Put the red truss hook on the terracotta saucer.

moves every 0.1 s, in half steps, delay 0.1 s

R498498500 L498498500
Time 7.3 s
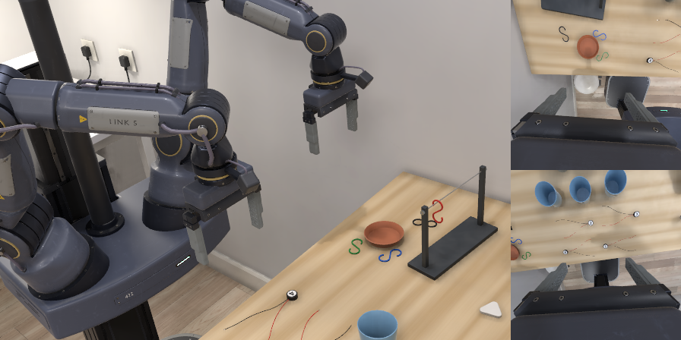C530 R467656461500600500426500433110e390582465 L519661546500600500426500433110e457575585

L500498498500498500500
L505500493498492498500
L514500485497484496500
L522500478495476495497
L529502468495470493500
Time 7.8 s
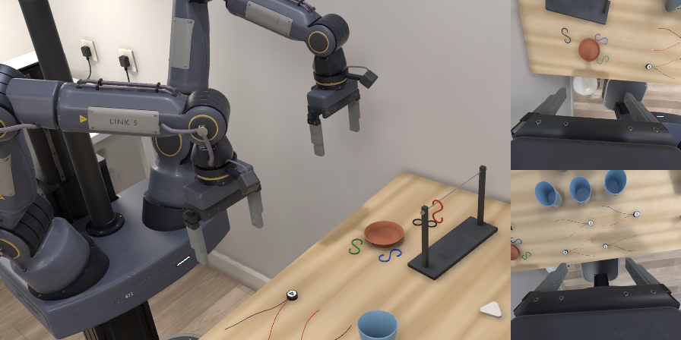C530 R467656461500600500426500433110e390582465 L522661544501600499431500427107e458575584

L532502464494466491492
L533504461494464489500
L534502463494464489489
L534504463494464491500
L535504461494464491488
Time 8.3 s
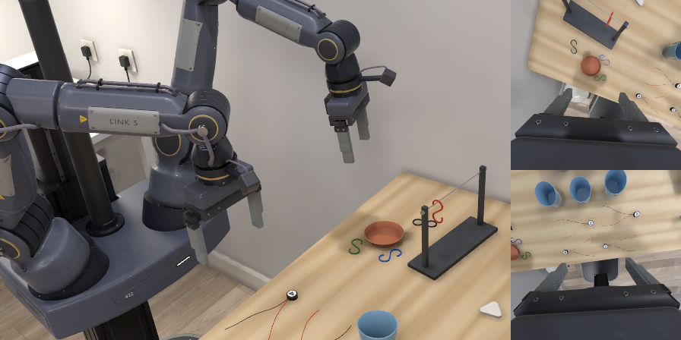C530 R467656461500600500426500433110e390582465 L531662535510599495458500409088e464576580

L535504461496464489500
L535504461498464488489
L532506464498466488500
L533508461498464488491
L534508463500464488500
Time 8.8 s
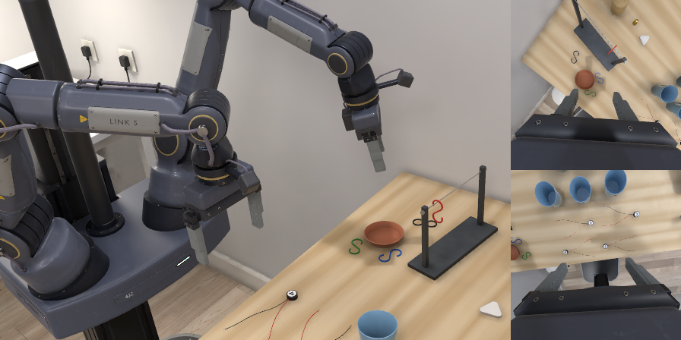C530 R467656461500600500426500433110e390582465 L541664524521598498489500401058e472578574

L534508465500464488496
L532510466500464488500
L532510466500464490500
L533512469502464489500
L531514472504464489500
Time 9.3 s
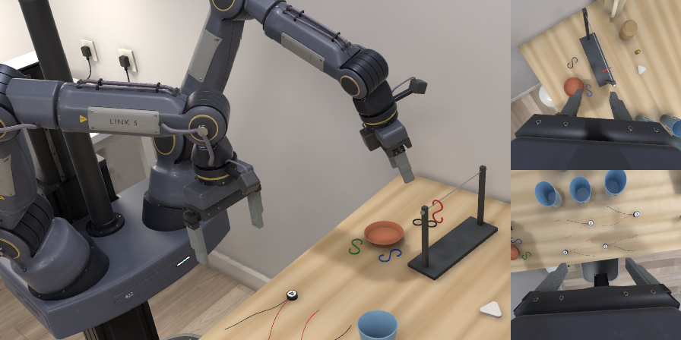C530 R467656461500600500426500433110e390582465 L550667515529595506522500402052e480581563

L532516474504464489500
L530518476504464489500
L529520480504464489500
L524520485504468491500
L519516492505476493500
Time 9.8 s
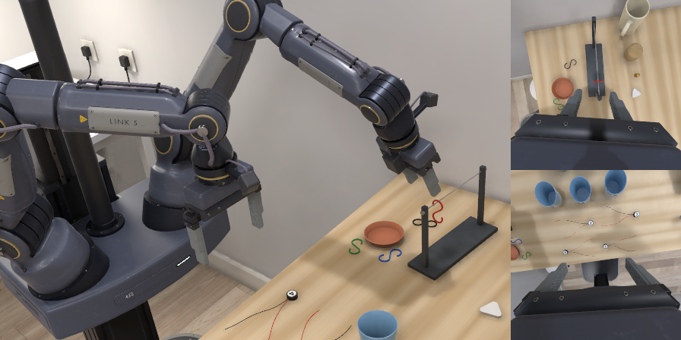C530 R467656461500600500426500433110e390582465 L559672509533592521552500415052e486587548

L511512496503484493500
L504506497501490496500
L500500500
hold
hold
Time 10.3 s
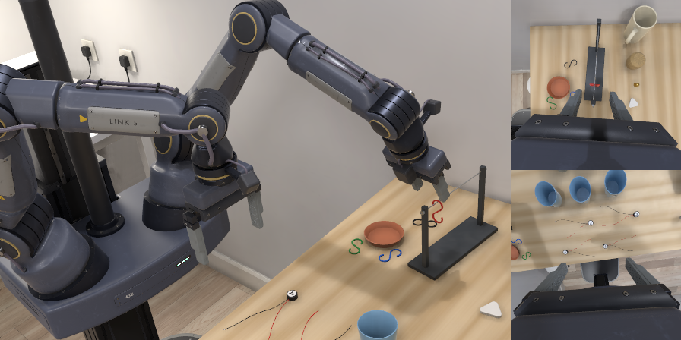C530 R467656461500600500426500433110e390581465 L561675508534590526562500421052e488591542

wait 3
L496498501
hold
L496496501
hold
hold
L501504504502500498500
L503512506507500493494
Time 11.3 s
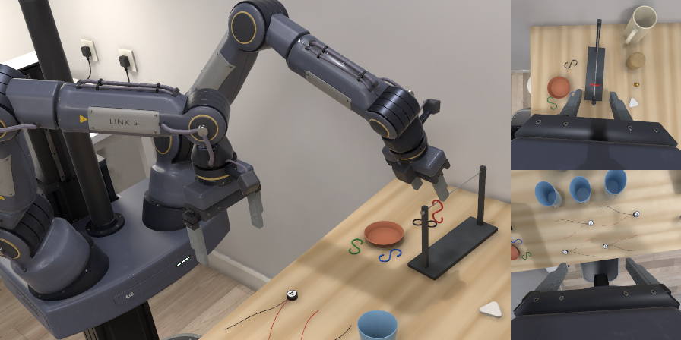C530 R467656461500600500426500433110e390582465 L561674508534590526561500421052e488591542

L506526511512500486500
L508534513516500479488
L513538516516500477500
L513536514514500479500
L510528512510500486500
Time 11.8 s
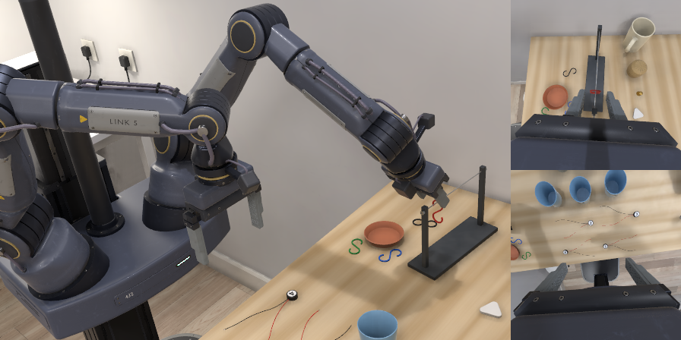C530 R467656461500600500426500433110e390582465 L563682510545582535561500421040e488593536

L505518507507500493500e508514486
L503508504
L500502502
hold
L498498500500500500479
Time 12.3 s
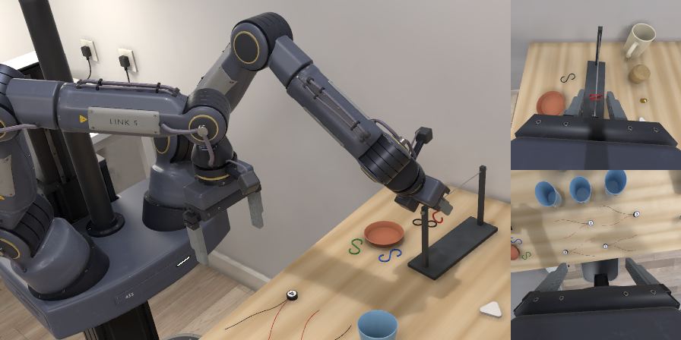C530 R467656461500600500426500433110e390582465 L566687512550577540562500421040e489596532

hold
hold
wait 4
L496498501500500500494
hold
hold
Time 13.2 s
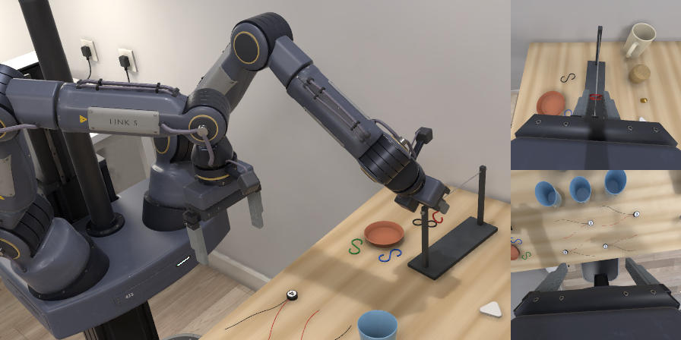C530 R467656461500600500426500433110e390582465 L565687512550577540562501421024e489596532

hold
L500490500498500498500
L500480500
L500476498495500497500
L501476496493500495500
L505476493493500493500
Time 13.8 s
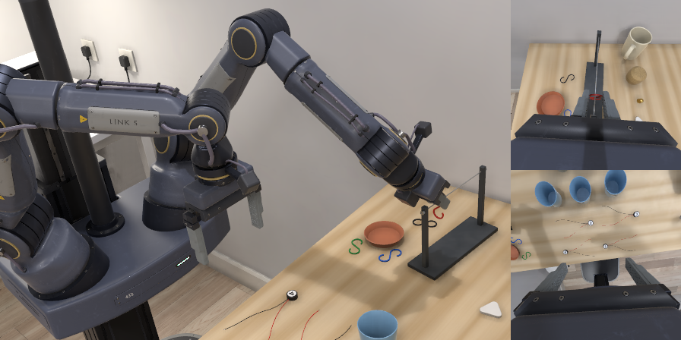C530 R467656461500600500426500433110e390582465 L566683512551577538562497421024e488594533

L506476491493500493500
L508476488490500492500
L506474489490500492500
L504468491488500492500
L501462496486500492500
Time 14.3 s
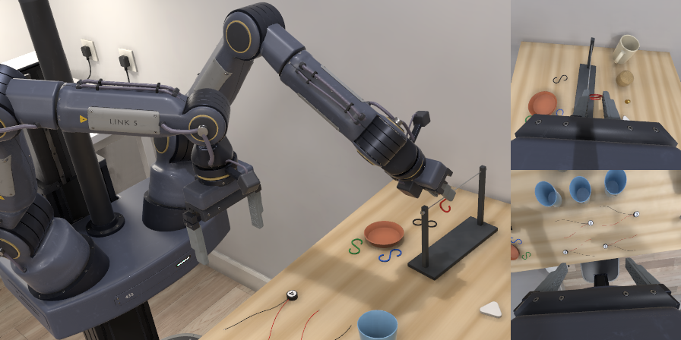C530 R467656461500600500426500433110e390582465 L568677509556576532561487422024e486592536

L493464505482500503500
L486472513479500516500
L480484522478500524500
L473496529479500528500
L468508536478500533500
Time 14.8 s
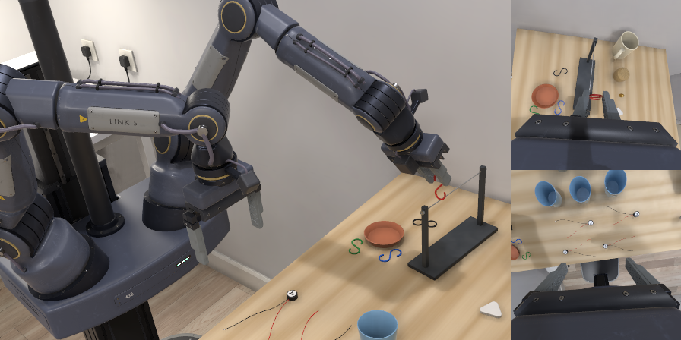C530 R467656461500600500426500433110e390582465 L565671512548586518563480425024e484586546

L465516539478500533500
L463526541478500533500
L463534541478498533500
L465540541478498533500
L463544540478500533500
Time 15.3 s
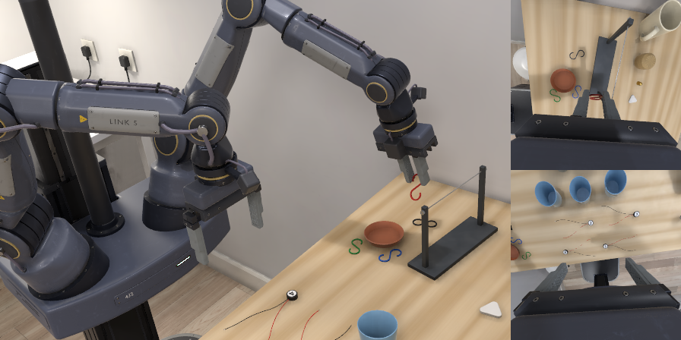C530 R467656461500600500426500433110e390582465 L557677522521598499569485429024e485585560

L464548537477500531500
L467554539478500533500
L468556534480500532500
L469560532478500533500
L471562530477498531500
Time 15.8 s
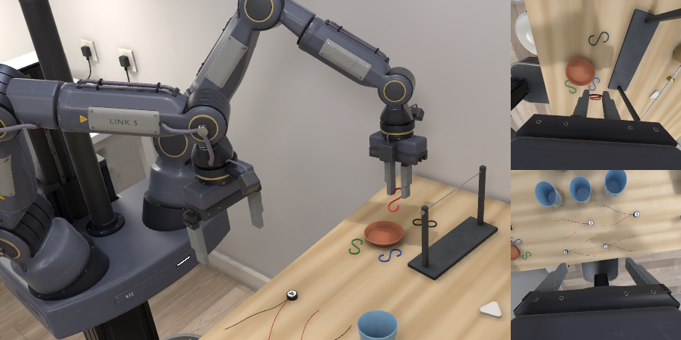C530 R467656461500600500426500433110e390582465 L549691532492598480572492431024e492590569

L475562527477498531500
L478560522479500530500
L483554517482500526500
L488542512487500519500
L491526506490500512500
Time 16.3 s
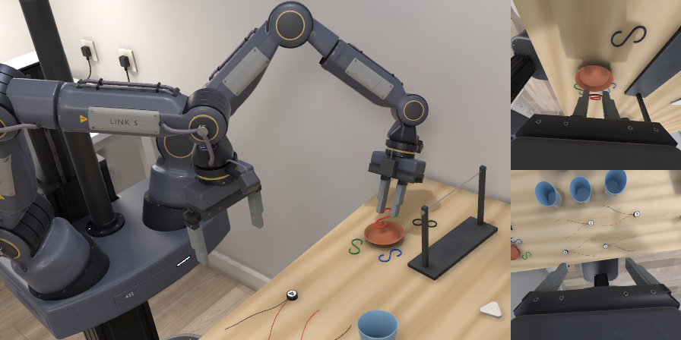C530 R467656461500600500426500433110e390582465 L543707538468587463574499433024e504603575

hold
L496502501
hold
hold
L498506502e505510507
L500516502
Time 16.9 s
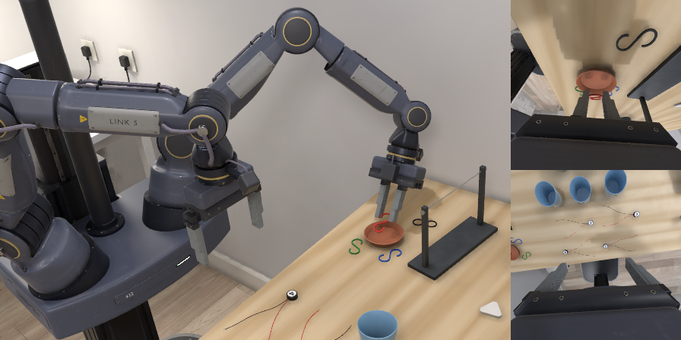C530 R467656461500600500426500433110e390582465 L543710538465585460574499433024e507608576

L500528500
L498532500
L496528501
L498518500
L498508500
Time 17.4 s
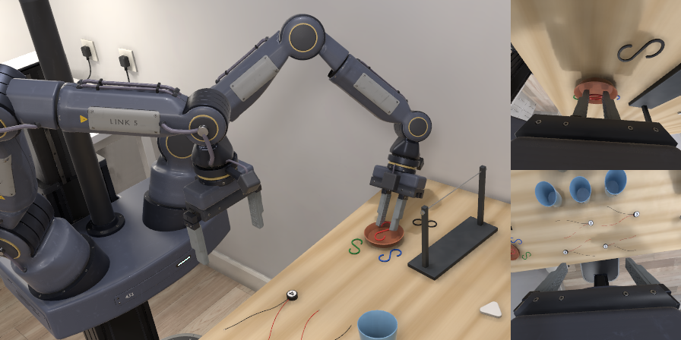C530 R467656461500600500426500433110e390582465 L543716538465585460574499433024e509612577

L498502500
hold
hold
L498498500500500502510
L498498500500500502507
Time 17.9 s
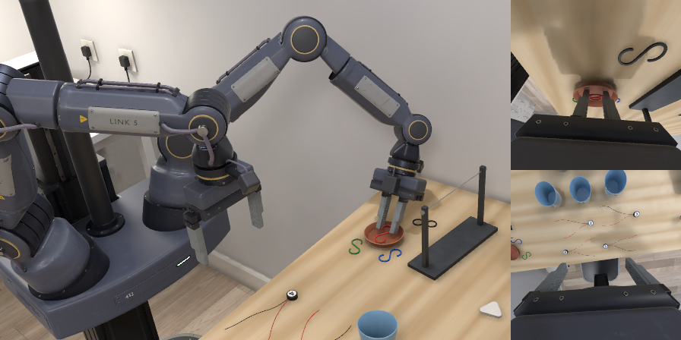C530 R467656461500600500426500433110e390582465 L543718538465585460574499433024e510613577

L498498500500500500500
hold
hold
hold
L496494501
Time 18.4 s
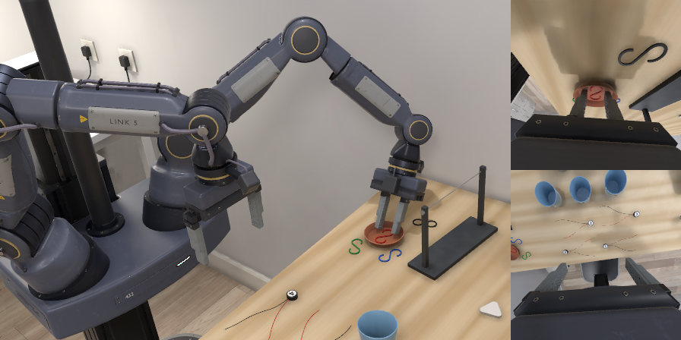C530 R467656461500600500426500433110e390582465 L543718538464584460574500433031e510613577

L496486501
L496474499
L496460499
L492444501500500500519
L485434505
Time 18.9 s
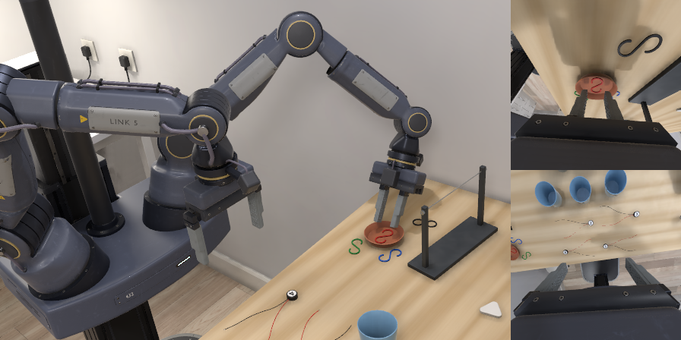C530 R467656461500600500426500433110e390582465 L543712538464585460574500433031e508610577

L478434504500500500536
L474442505
L478456504500500500521
L485472505
L488484502
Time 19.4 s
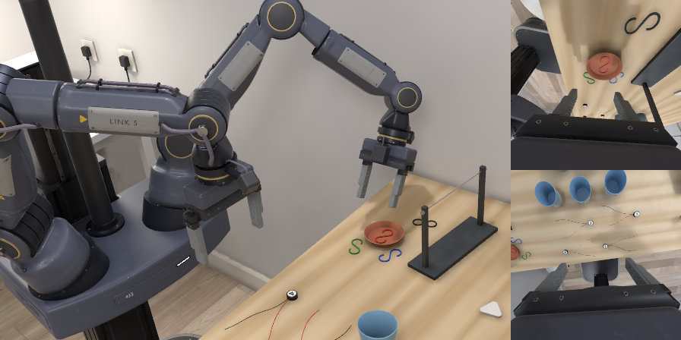C530 R467656461500600500426500433110e390582465 L538698539465585460574499433069e500599578

hold
hold
hold
hold
hold
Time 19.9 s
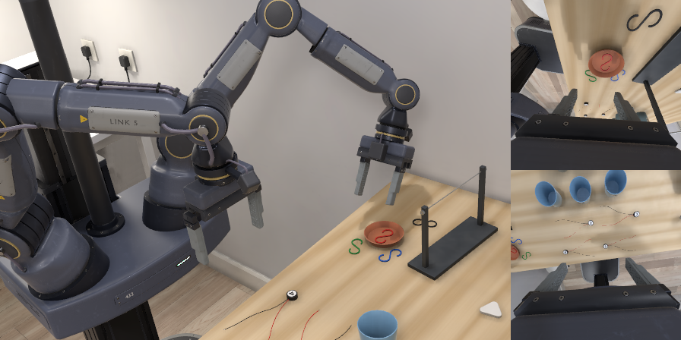C530 R467656461500600500426500433110e390582465 L537697539464585460574500433069e498598578

hold
hold
hold
hold
hold
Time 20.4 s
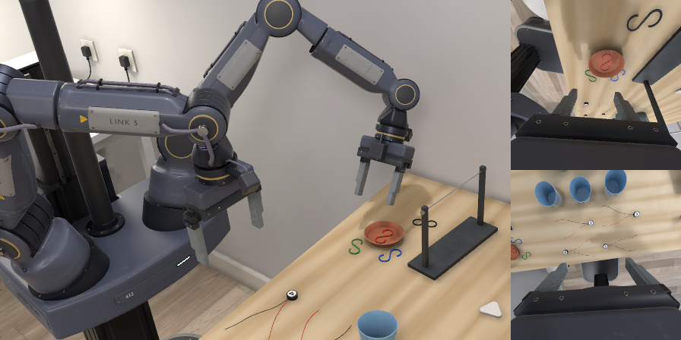C530 R467656461500600500426500433110e390582465 L537697539464585460574500433069e498598578

done
